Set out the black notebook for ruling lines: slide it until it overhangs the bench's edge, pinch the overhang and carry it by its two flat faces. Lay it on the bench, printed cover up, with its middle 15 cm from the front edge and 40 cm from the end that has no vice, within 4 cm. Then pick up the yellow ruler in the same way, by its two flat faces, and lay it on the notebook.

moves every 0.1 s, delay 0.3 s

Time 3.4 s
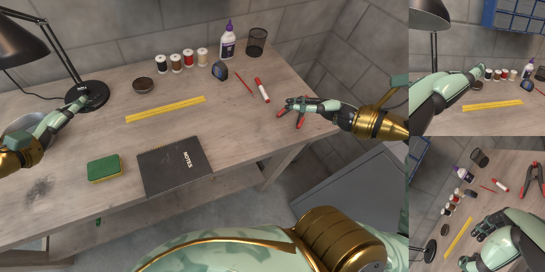C558 R548579317402509519520564574035t513516604i518562605m503564605e593596248 L443586310571562534542501409016t557427572i525399597m504398605e402548224

R484541492484502506500e498501489 L514522507502504517500
R483543490484503505500e504490488 L515522507502505517500t502502501
R483544488483503505500e507484492 L515522506502505517500
R481544486483503504500e508484499 L514522505501505517500
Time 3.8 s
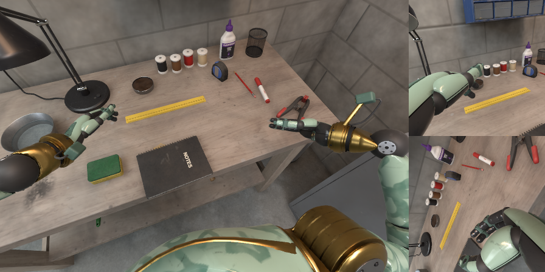C558 R543594316402502521514581557033t513517604i518562605m503563605e591600243 L449597313555577532534514407000t556425572i524414602m504414610e402552233

R479544484483503503500e506490504 L514522505500505517500
R478540480483503503500 L514522505500506517500
R476535477484504503500 L514522505499506517500
R476526474486504502500 L514522504499506517500
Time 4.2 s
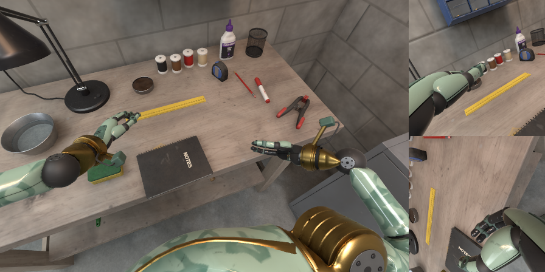C558 R535614312403499525508594534034t513516605i518563605m503563605e593595239 L455607317536588530522524405011t558426573i525406599m504400606e407554246

R478517473487503501500e498504499 L514521504499506516500
R482510477490502500500e497506498 L514521504498506516500
R487504484494501500500e497505499 L514521504497507516500
R494501491 L513521503497507515500
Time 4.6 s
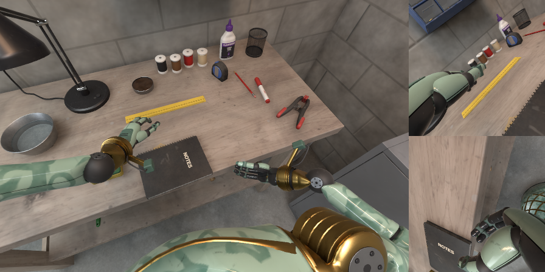C558 R526628304405500530504599512034t513516605i518563605m503563605e593594239 L460616319516595527509526404012t558427573i525406599m504399606e416554258

L512522503497506514500
L509522502498504510500
R499499499 L506520500499503507500
L502516499
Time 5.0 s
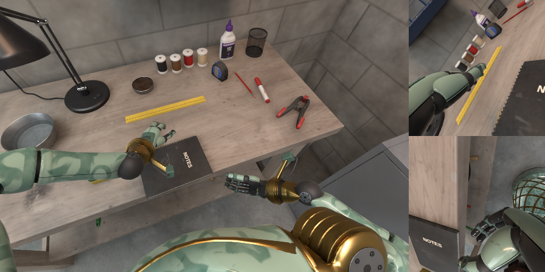C558 R519632296406503533503600499034t513516605i518563605m503563605e592596237 L467627321493597523491522403012t558427573i525406599m504399606e429556267

L500511499500501501500
L500506498
hold
hold
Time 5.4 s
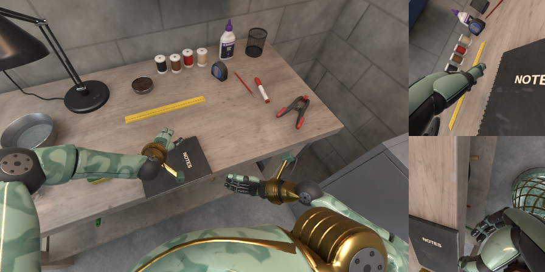C558 R519632295405503533503600499034t513516605i518563605m503563605e591596237 L469636322482596521484519403012t558427573i525406599m504399606e436561271

hold
hold
R499500498 L499500498
L498500498
R499500498
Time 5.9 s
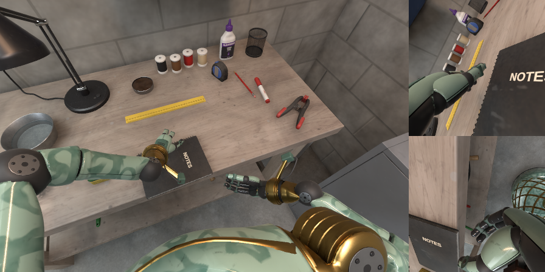C558 R519632295405503533503600499034t513516605i518563605m503563605e592596237 L470637322482596521483518403012t558427573i525406599m504399606e436562272

R499500498 L499499498
hold
hold
R499501498 L502503500
R499502498e503497506 L504507502
